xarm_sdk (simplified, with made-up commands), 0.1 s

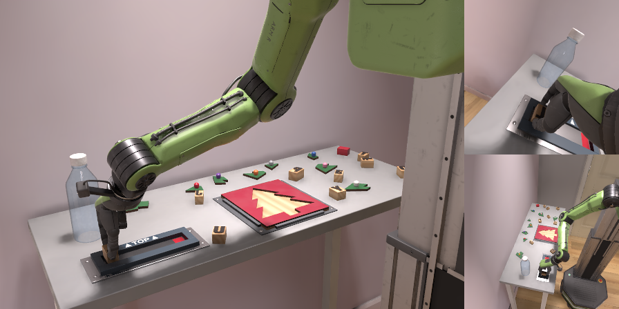R 314 -471 39, 12 2 -99, -6 -100 -3, 17, tips 15 24 124, 15 69 126, 6 44 63, -10 43 56. Base. Camera 500 317 491, -48 -81 -33, -86 52 -3
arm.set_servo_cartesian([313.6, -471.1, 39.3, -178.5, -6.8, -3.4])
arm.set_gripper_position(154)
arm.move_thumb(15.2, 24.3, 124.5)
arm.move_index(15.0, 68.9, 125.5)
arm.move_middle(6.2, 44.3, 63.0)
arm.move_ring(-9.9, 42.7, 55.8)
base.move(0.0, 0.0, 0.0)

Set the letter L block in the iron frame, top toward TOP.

arm.set_servo_cartesian([314.4, -468.4, 38.1, -178.3, -6.9, -3.4])
arm.set_gripper_position(20)
arm.move_thumb(16.0, 35.6, 122.2)
arm.move_index(16.8, 58.2, 122.9)
arm.move_ring(-9.9, 42.7, 55.7)
